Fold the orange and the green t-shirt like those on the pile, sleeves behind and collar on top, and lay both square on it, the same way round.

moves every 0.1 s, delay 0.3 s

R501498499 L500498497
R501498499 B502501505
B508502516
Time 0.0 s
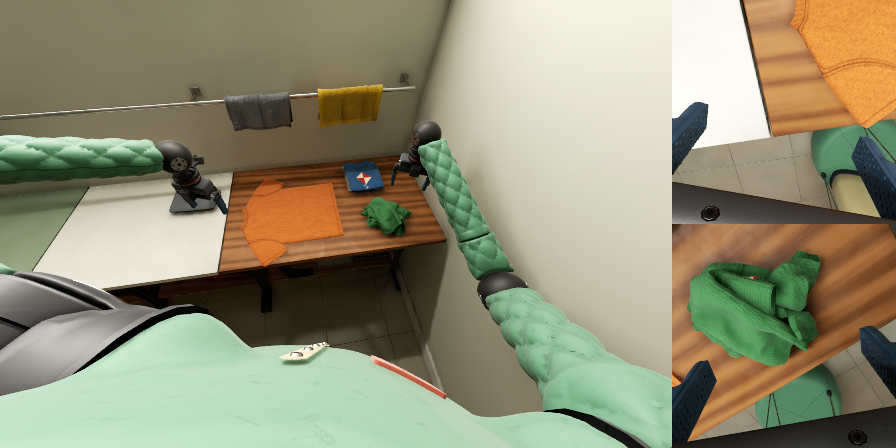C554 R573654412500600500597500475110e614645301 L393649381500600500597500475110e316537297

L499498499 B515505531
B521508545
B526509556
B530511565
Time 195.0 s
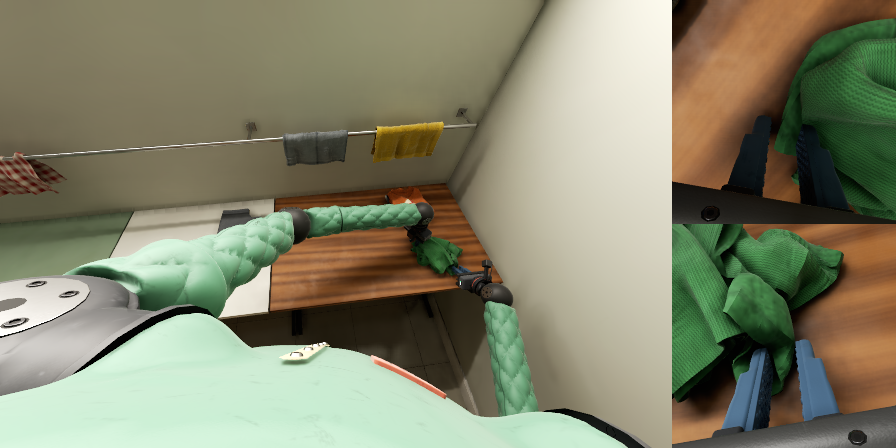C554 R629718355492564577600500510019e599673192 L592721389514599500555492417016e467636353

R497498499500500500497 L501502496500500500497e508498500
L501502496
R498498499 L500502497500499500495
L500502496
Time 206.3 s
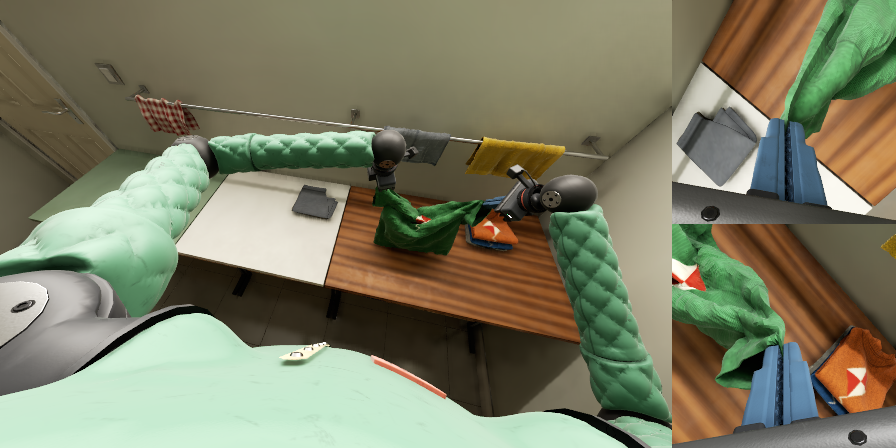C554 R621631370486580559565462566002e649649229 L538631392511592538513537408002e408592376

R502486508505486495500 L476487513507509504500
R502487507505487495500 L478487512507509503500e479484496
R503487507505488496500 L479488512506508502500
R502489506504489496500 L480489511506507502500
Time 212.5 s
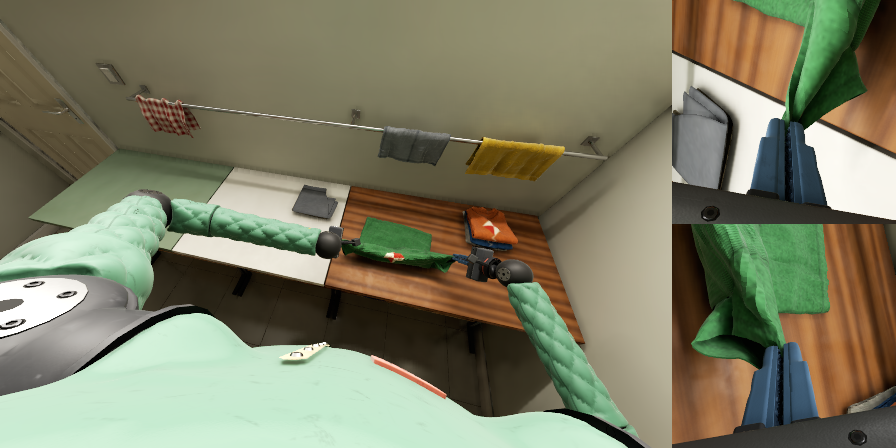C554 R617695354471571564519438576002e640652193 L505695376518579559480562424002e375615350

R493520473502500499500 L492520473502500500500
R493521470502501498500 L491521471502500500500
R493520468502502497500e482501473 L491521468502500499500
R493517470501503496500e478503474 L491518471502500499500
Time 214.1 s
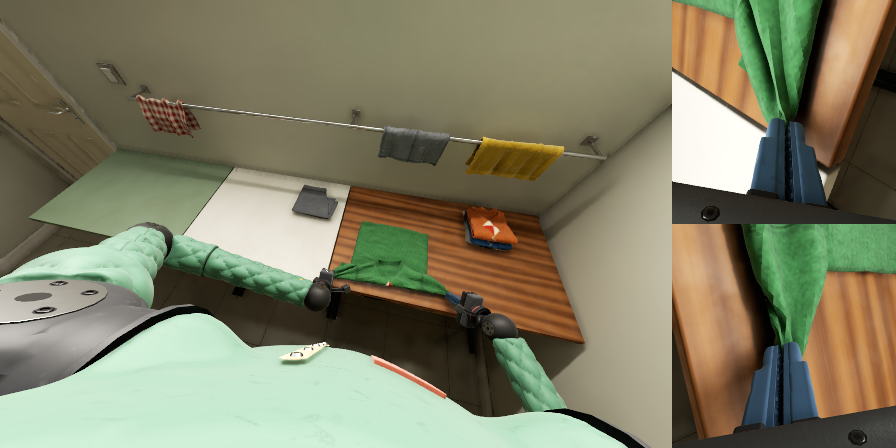C553 R611717327479569569519433572002e626651165 L497717348519574564482567428002e372630335

R499499499500500500510 L499500500500500500510
R499500499500500500507 L499501499500500500508
L499501499
R500500499500500500512 L499501499500500499506
R501500499 L499502499
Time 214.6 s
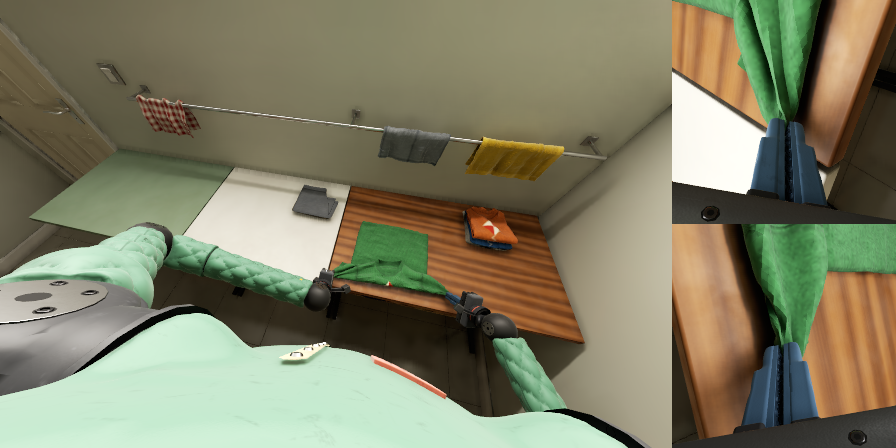C553 R611717327479569569519433572002e626651166 L497717348519574564482567428002e372630335

R501500498500499499514 L498501498500500500500
R501497496499499500500 L498498497499500501500
R502494493498500500500 L497494495498500501504
R503490491497500500500 L497491493497500500500e498493504
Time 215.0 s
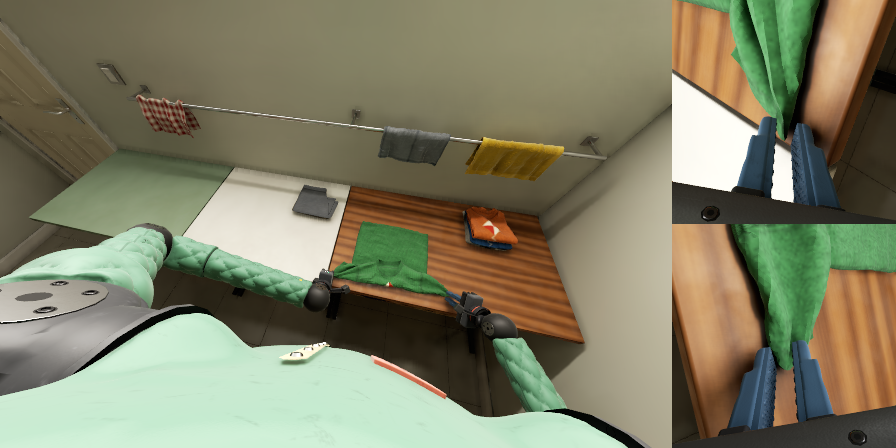C553 R611717327479569569519433572016e626650166 L497718348520574564482567428014e372630335

R502489489496500501500 L496490492496500500500
R502490490 L496491493497500501500
R501493493498500501500e502498498 L497494494498500501500
R501495496 L498496496
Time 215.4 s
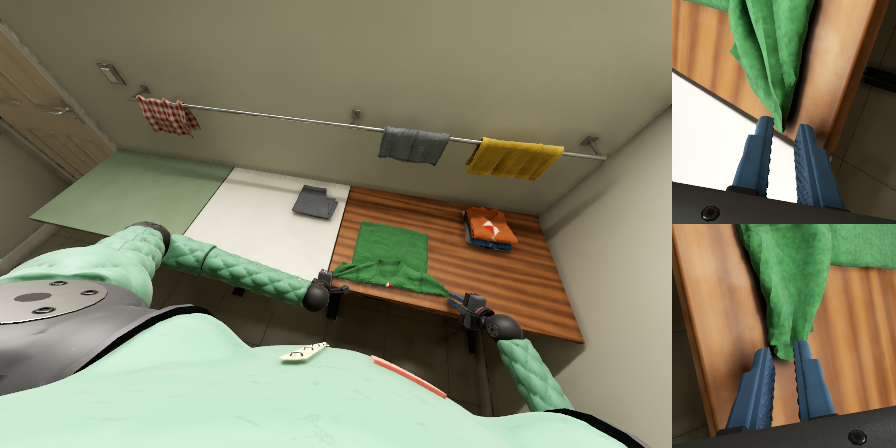C553 R613715324478571567518436575016e628648164 L496716346519577561481564426018e371629335

L499498498499500500500
hold
R499499499
hold
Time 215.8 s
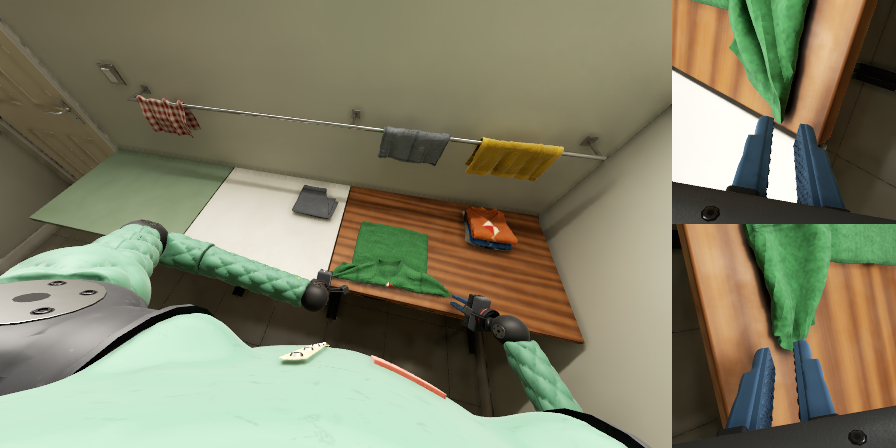C553 R613713321477573565519438576016e630646163 L495714344518579559481562424018e370627336

hold
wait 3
R498497501499501499503 L502498500499500500500
R496495503497501499504 L504495501498500500503
R492492505495501499500 L507491503496500500500
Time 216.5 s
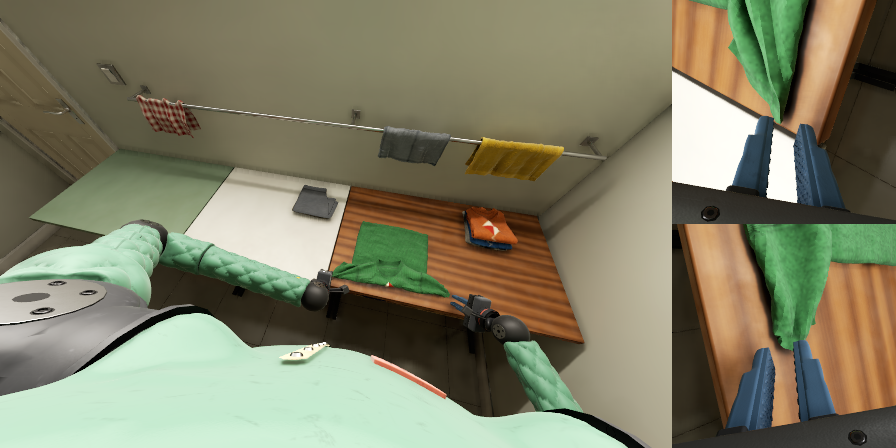C553 R613713321477573565519438576016e630646162 L495714344518579559481561423018e369627336

R489490508494502499505 L511489504494500501500
R486488511492502499500 L514487506493501501500
R484488512491502498500 L516487506492501501504
R483488513490502498500e492519529 L518487507491501501500
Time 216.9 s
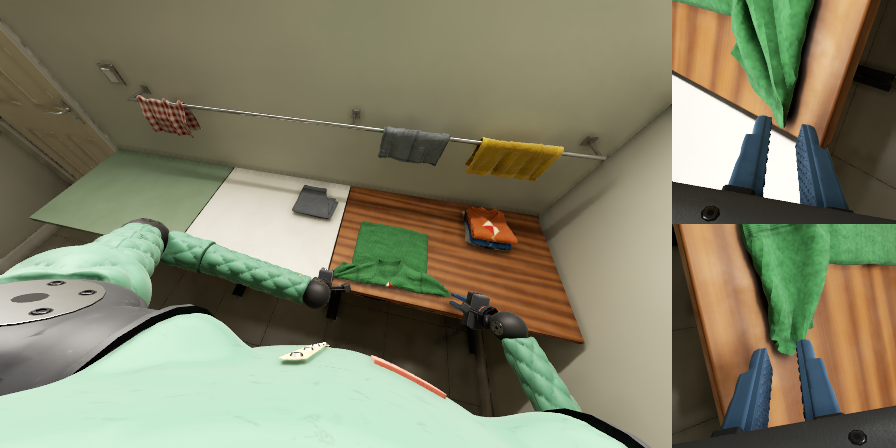C553 R612711323479576562520441579020e629648164 L497712345518581556481559421021e371627337

R482489513490503498504 L519488507490501501500
R483490514490502498500 L518491507490500501500
R483493514490501498500 L519493507491500501503e519495518
R483496516489501498500 L521497508490500501500
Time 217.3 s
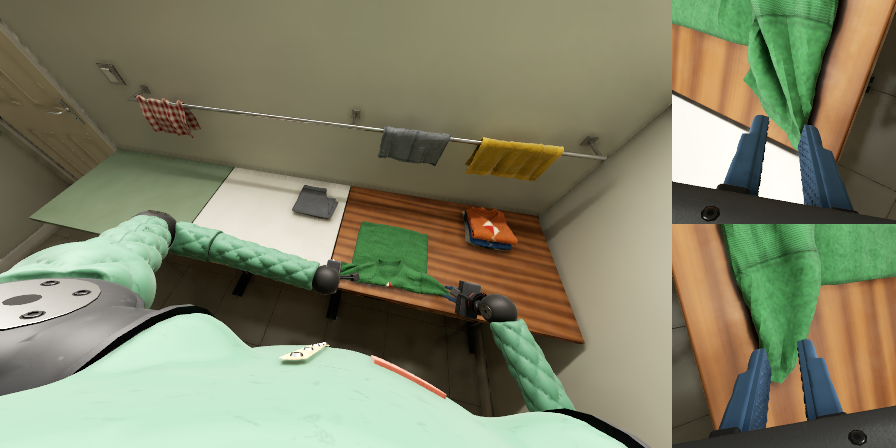C553 R605707328482584552521452585022e625655174 L504707347517587546479549415025e376625343

R481500517489501499503 L523501509489500502500
R479503520488501499500e488518550 L526503509489501502500
R477505523486501498500 L530504510488501502503
R476505524486501498500 L530506511487500502500
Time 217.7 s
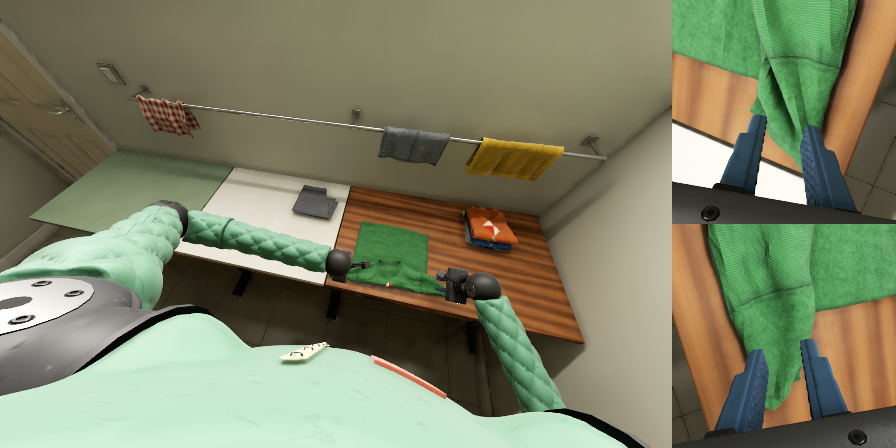C554 R598705334486591539522465591026e624662188 L513705351516593532478535409028e384623350

R477506523487501499500 L530506512487500501500
R478506521488501499500 L528506510488500501500
R481505518489500499503 L525504508490500501500
R487503512492500499500 L518502505493500501500
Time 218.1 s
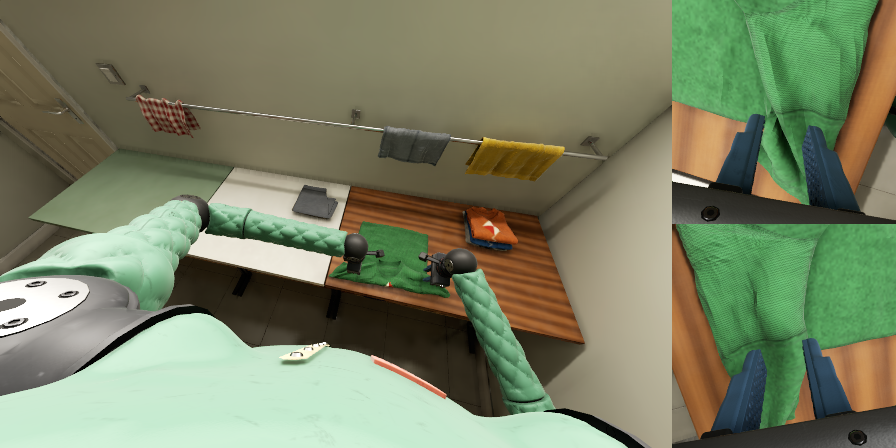C554 R589707344488597520523483596029e619669209 L525707355512598514476517404031e397624355

R491501507495500499500 L511502503496500501500
R495500503 L505501501498500500500
hold
hold
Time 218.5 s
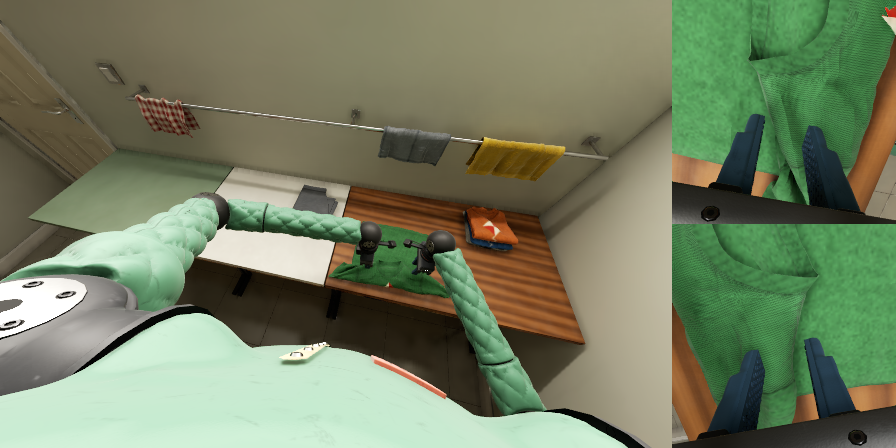C554 R581710351490599504524498597032e614672226 L536710358510599499476502403031e408625358

hold
hold
hold
hold
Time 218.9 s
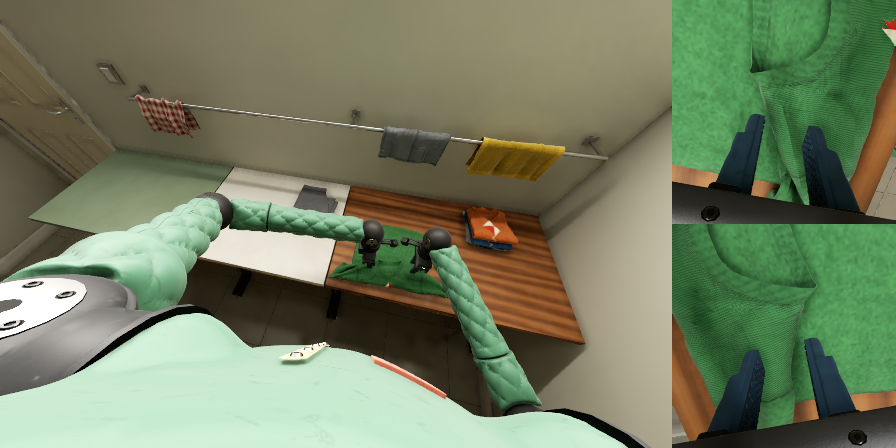C554 R580710353490599503524500597032e613672229 L538710359510599497476500403031e410626358

R500501499e495502504 L499501499
R500504499 L499504499
R499509500 L499509500
R500512500 L500512501
R500513500 L500513501e506503500
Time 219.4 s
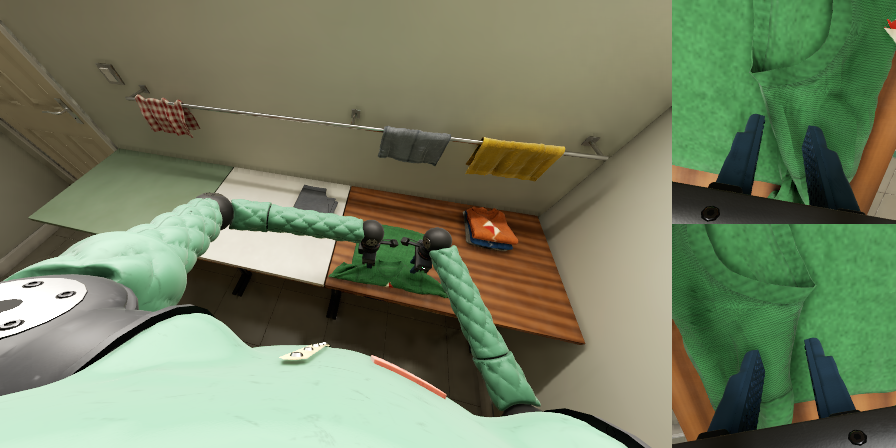C554 R580711353490599503524500597032e612672229 L537711359510599497476500403031e409626358

R500513500 L500512501
R500510500 L500509500
R500506499 L500506499
R499502499 L499502499
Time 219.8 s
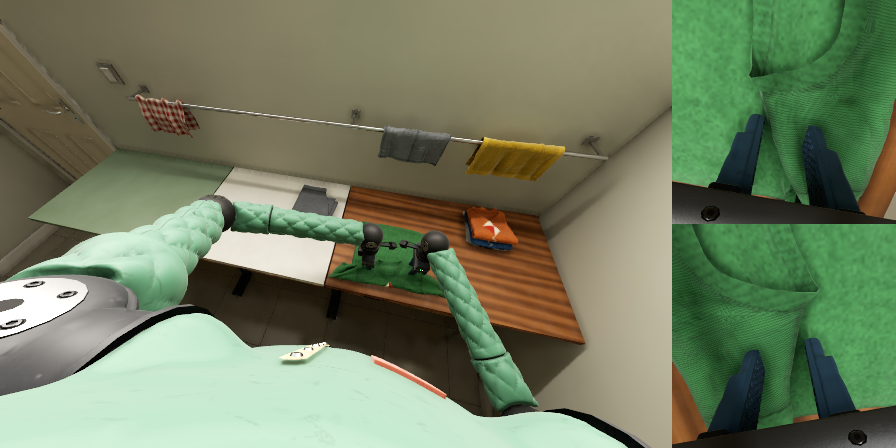C554 R580716353490599503524500597032e611673228 L538717359510599497476500403031e411627358

R499500499500500500493 L499500499500500500494
L499499499500500500495
R499499498500500500488 L499499498500500500489
R499499497 L498499497
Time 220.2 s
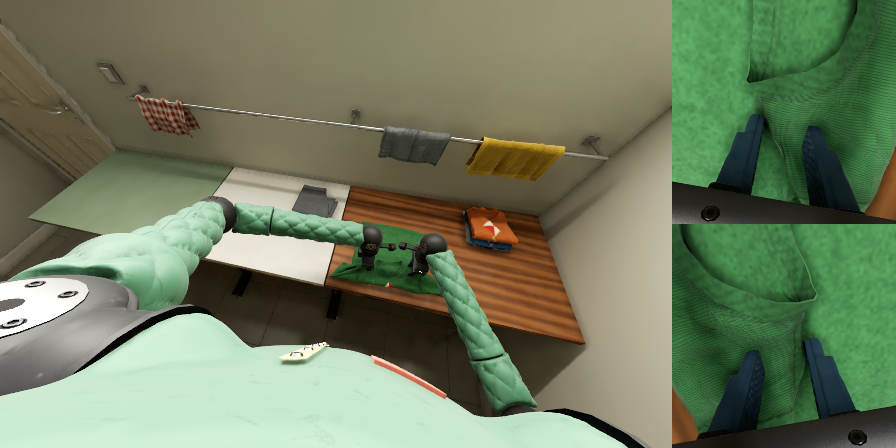C554 R580719353490599503524500597032e611673228 L538719360510599497476500403031e411628357

R499499497500500500493 L499499497500500500490
R499498497 L499499497500500500492
R499499497500501500495 L499499497500500500492
R499499497 L499499497
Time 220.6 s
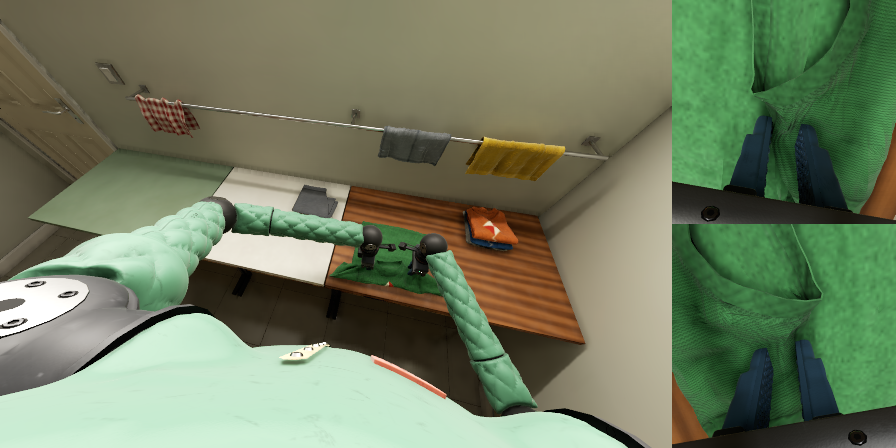C554 R580719353490599502524500597013e611673228 L537719359510599497476500403016e411628357

R499499497 L499499497
hold
hold
R499499499500499500495 L499499499500500500495
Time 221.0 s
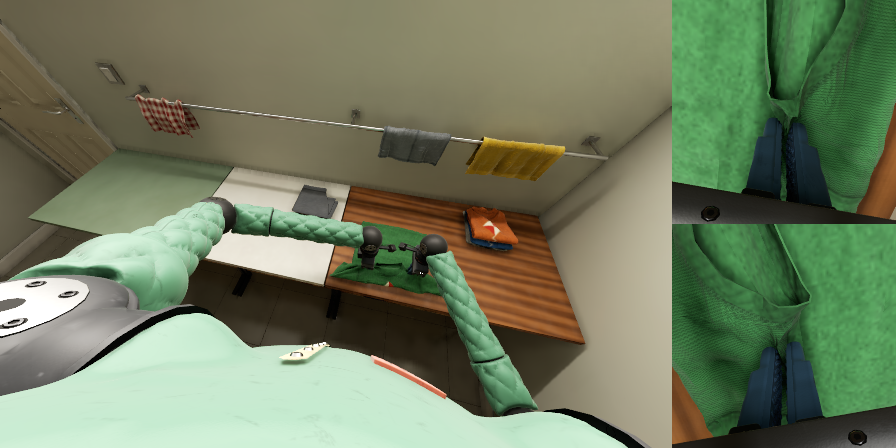C554 R580719352490599502525500597006e611673227 L537719358510599497476500403006e411629357

R499499498 L499499498
hold
hold
hold
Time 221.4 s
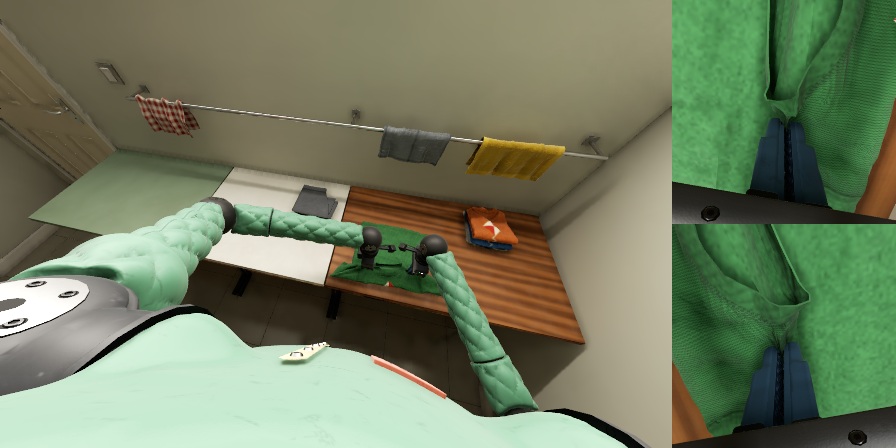C554 R580719352490599502524500597003e611673227 L537719358510599497476500403003e411629357

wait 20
R500495499502500500500 L500495499502500499500
R499490498504500499500 L499490498504500499500
R499486496504501499500 L499487497505500499500
R498484495505500499500 L499486495505500499500
R498484494505500499500 L498485494505500499500
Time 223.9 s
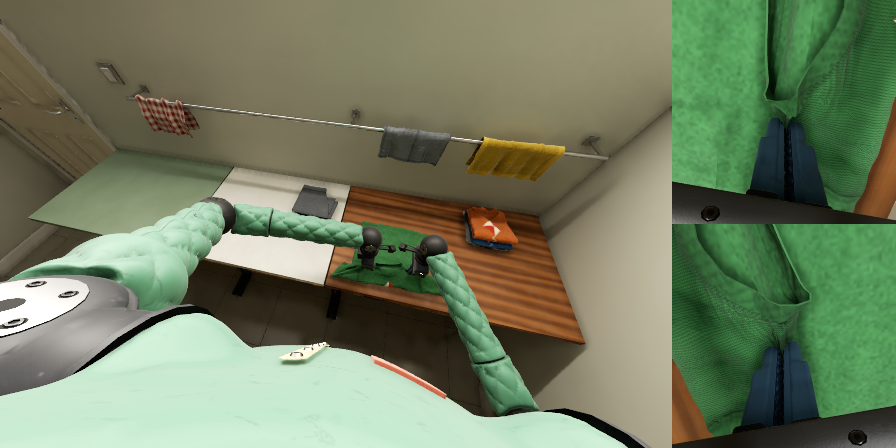C554 R580719351490599503524499597003e611673226 L537719358510599498476501403003e410629357

R497484491506500498500e499500490 L497484492505500499500
R496484488506500498500 L497485489506500499500
R496484485506500499500 L496485486507500498500
R496484482507500499500 L495485483507500498500
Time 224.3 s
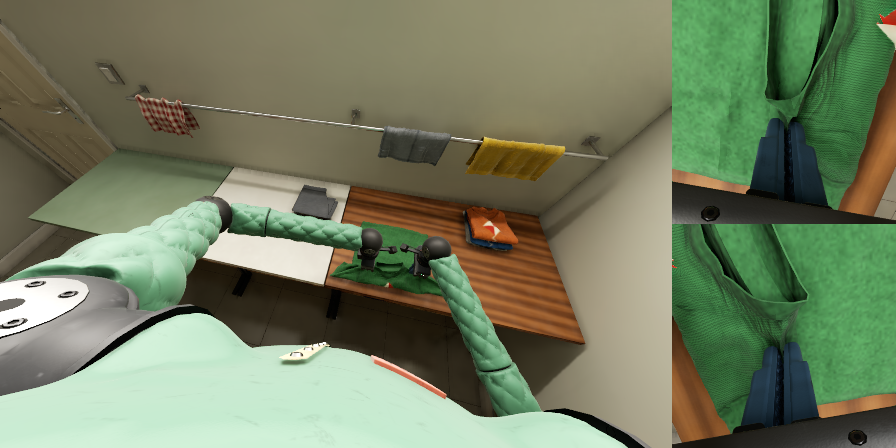C554 R579713350492599510524492597003e613672222 L537713356512599505476508403003e408628357

R494485479507500498500 L495486481507500498500
R493488476507500498500 L494488478507500498500e496501497
R493490475507500498500 L494490477507500499500
R493492472508500498500 L493493475508500499500
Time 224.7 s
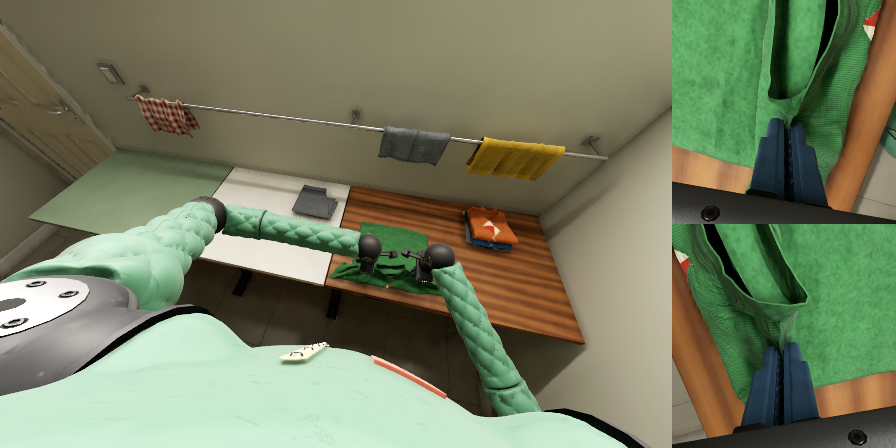C554 R578706344494598520524482595003e614671212 L535707351515598514476518404003e405628356

R492495471508500498500e498493463 L493496473508500498500
R492498470508500498500e497492462 L493498473508500498500
R492501471508500498500e498491463 L493501473508500498500
R493505472508500498500e497490463 L493504474508500498500
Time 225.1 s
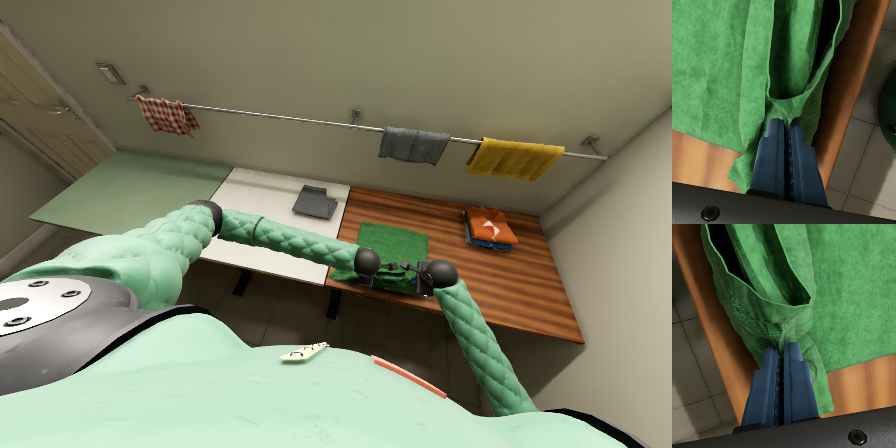C554 R575702333497595530523471593003e615669198 L533703341517595525477529407003e403629354

R493507474507500498500e496489465 L493507476507500498500
R494509476507500498500e495488467 L494509478507500498500
R494511478507500498500e494489469 L494511479507500499500
R494513481507500499500e493491472 L495512483507500499500
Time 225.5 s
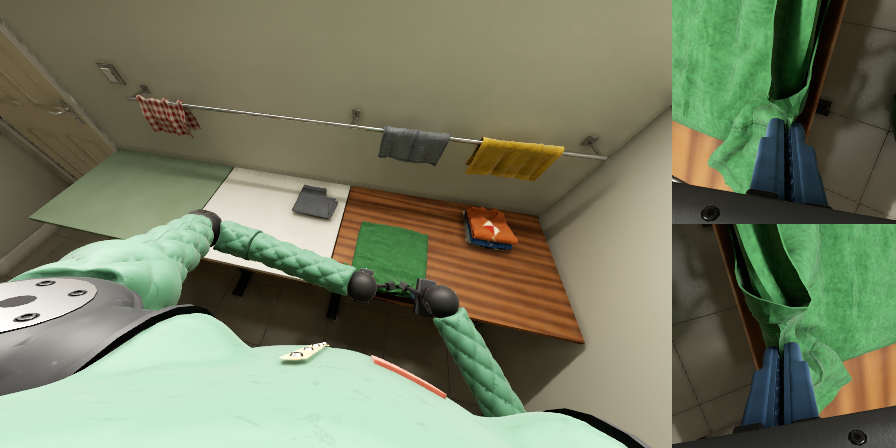C554 R572703321500591541522460589003e614664181 L530704330520591536478540411003e401635349

R495514484507500499500 L496513485507500498500
R496514487507500498500 L497513489506500498500
R497514490506500498500 L497513490506500499500
R498514492505500499500 L498513494506500499500
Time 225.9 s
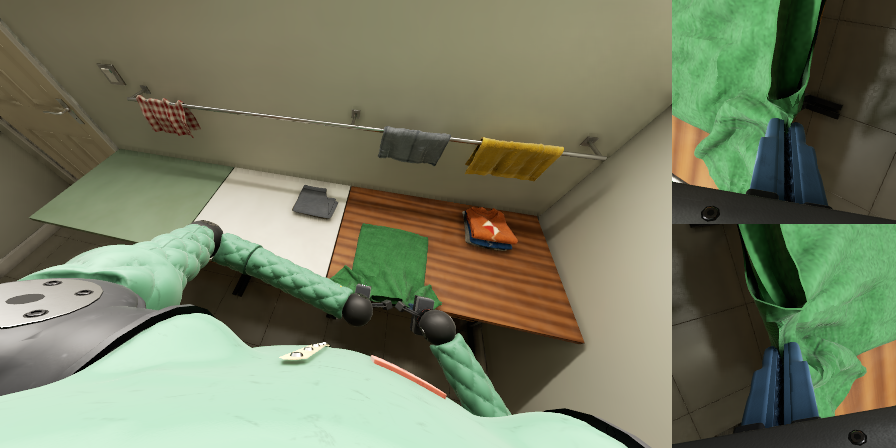C553 R569708312502587550521451584003e611659166 L528709322522587545479549416003e401640344

R498513494505500499500 L498513495505500498500
R499511497505500499500 L498511496504500499500
R499509498504500499500 L499508498504500499500
R499505498 L500504499e503500501
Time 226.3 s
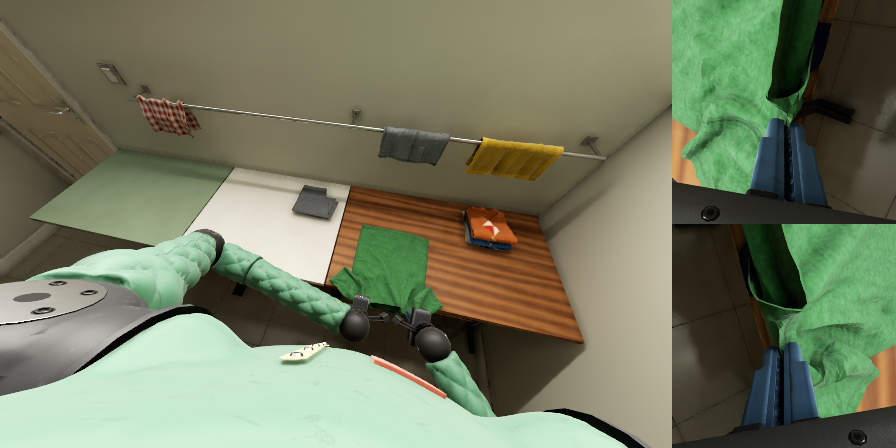C553 R568714308503582558520443580003e608656159 L527715318524582553480557420003e402645340

R499501499 L499501499
hold
hold
hold
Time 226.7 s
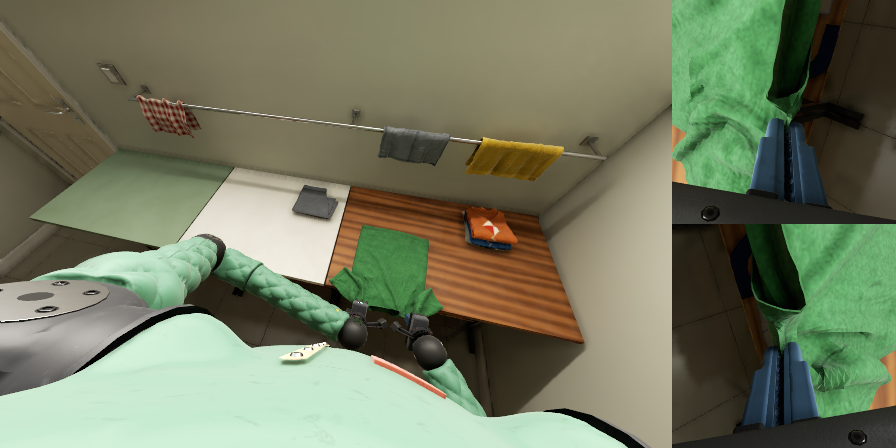C553 R568719307504578562519438576003e605655156 L527719318525578557481562424003e403647338

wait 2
R499499499501500499510 L499499499501500500510
R499500499502500499513 L499500499502500500513
R499500498503500499500 L499500498502500499500
R499500497502500499511 L499500497502500499503
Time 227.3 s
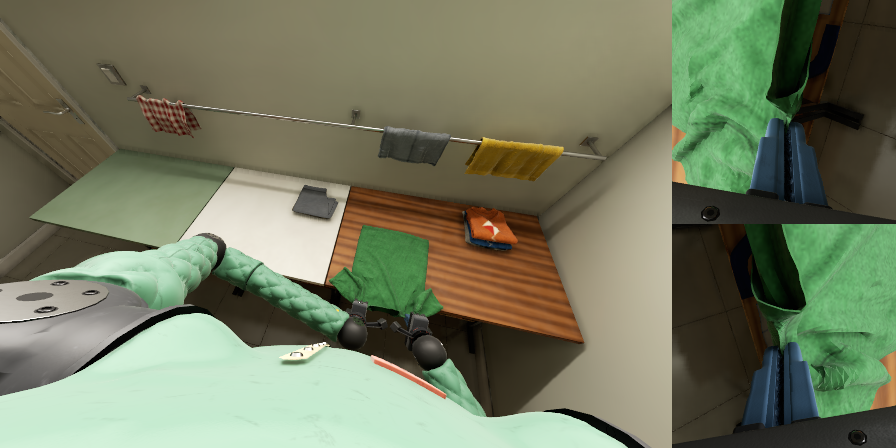C553 R568719307504578562519439576003e605655156 L527719318525578557481561423003e403647338

R499499494501500500500 L498499495
R499497492 L497498492500500500500
R498496490499500500500 L496496490499500500500
R498496489498500500503 L496496489498500501503
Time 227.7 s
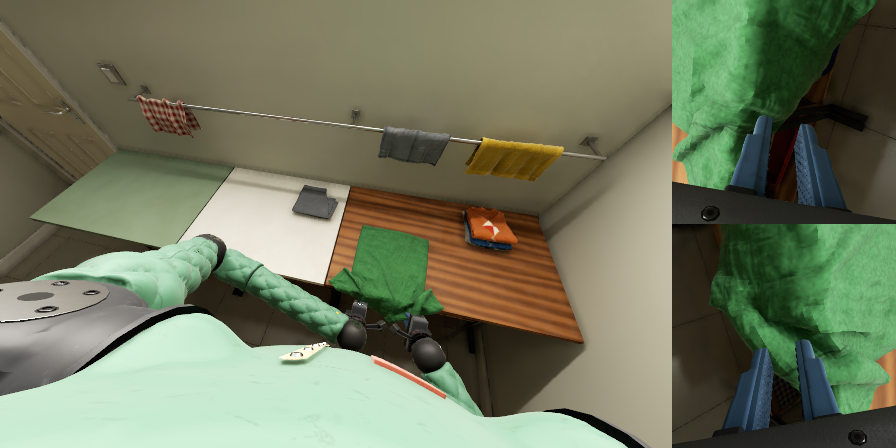C553 R568719307505577564518436575019e603655154 L526719317526577559481564425019e403647337

R498497490498500500500 L496496491
R498497492498500500500 L497497493499500500500
L498498496
hold
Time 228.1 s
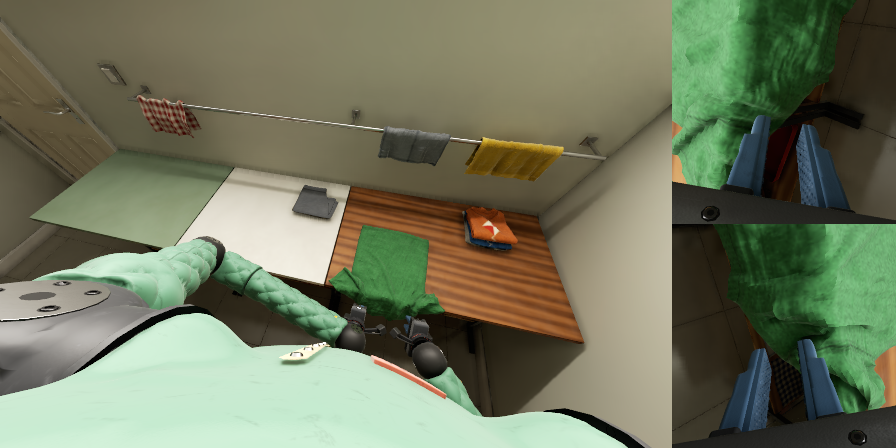C553 R567718303505577563519437575022e604653151 L525719313525578558481562424022e402648336

hold
hold
hold
hold
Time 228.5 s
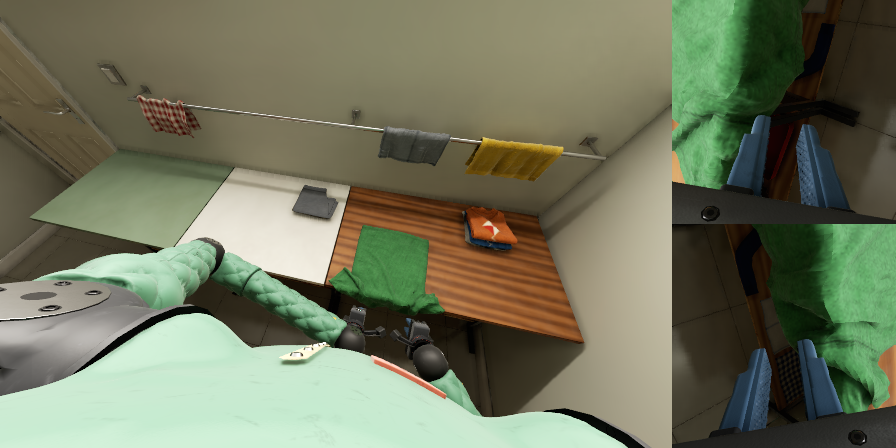C553 R567718301505578562519439577022e604652150 L525718312525578557481562424022e401649335

hold
hold
hold
R500495499499501500500 L499495500499499500500
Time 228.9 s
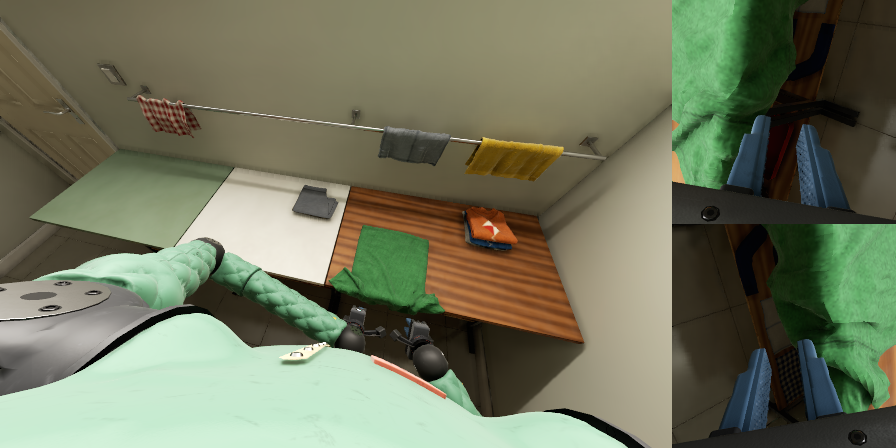C553 R567718301505579562519439577022e604652150 L525718312525578557481562424022e401648335

R500491500498502500500 L499491500498498501503
R500486501497503500500 L499486501497497502500e502497506
R501482501496504500503 L499482502496496502500
R501480502494505500500 L499480503495495502500
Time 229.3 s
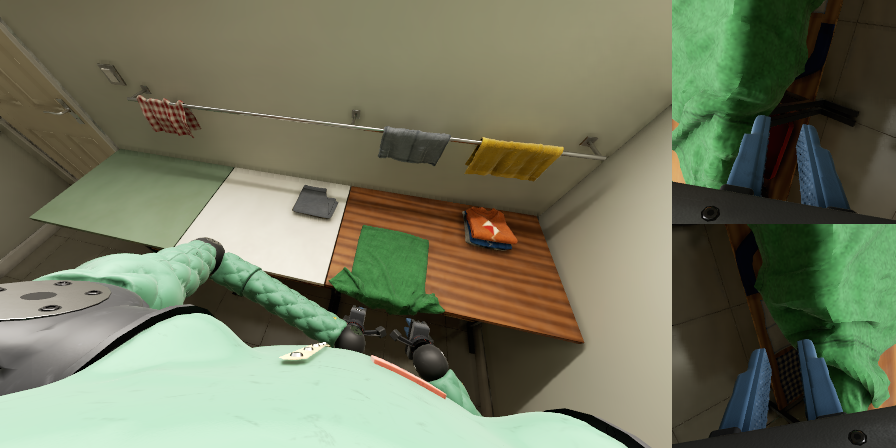C553 R567717301505579561519439577022e604652150 L524717312525579557481561423022e401648335

R501479502494506500504 L498479503494494503500
R501481503494506500500e487512511 L498481503495494503500
R502483504494507501500 L498484504495493502500
R503487506495508502500 L499488507495492501500
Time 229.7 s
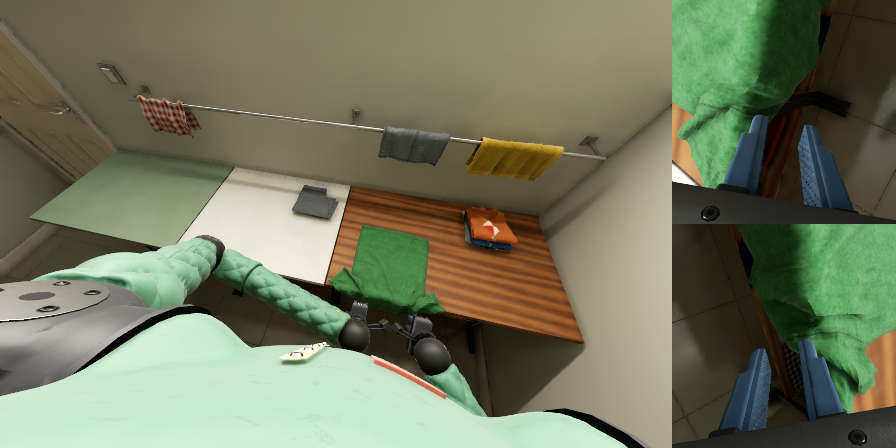C553 R568710302508583556524444579025e603654153 L524711313519583553484556419025e402647337

R505490510496508502500 L499490512495492500503
R507491515496509503500 L500491518495491498500e498496504
R509492519496510504500 L501492523495489497500e496495505
R511492525497512506500 L502492529495488496500e495495503
